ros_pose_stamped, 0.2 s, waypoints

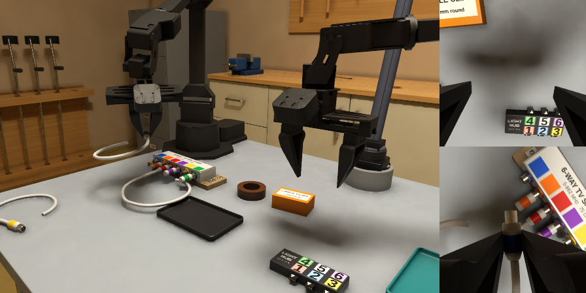R 317 -379 117, -14 -20 -97, -81 58 0, 13. L 290 6 109, 2 1 -100, 1 100 1, 66. Camera 787 218 315, -74 -61 -29, -64 77 0
right_pose: {position: {x: 0.3171, y: -0.3793, z: 0.1169}, orientation: {x: 0.455, y: -0.882, z: 0.057, w: 0.112}}
right_gripper: {position: 0.0126}
left_pose: {position: {x: 0.2897, y: 0.0060, z: 0.1089}, orientation: {x: 0.007, y: 1.000, z: 0.003, w: 0.011}}
left_gripper: {position: 0.0660}

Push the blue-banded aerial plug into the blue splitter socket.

right_pose: {position: {x: 0.3129, y: -0.3966, z: 0.1168}, orientation: {x: 0.289, y: -0.949, z: 0.037, w: 0.117}}
right_gripper: {position: 0.0026}
left_pose: {position: {x: 0.2897, y: 0.0061, z: 0.1089}, orientation: {x: 0.007, y: 1.000, z: 0.003, w: 0.011}}
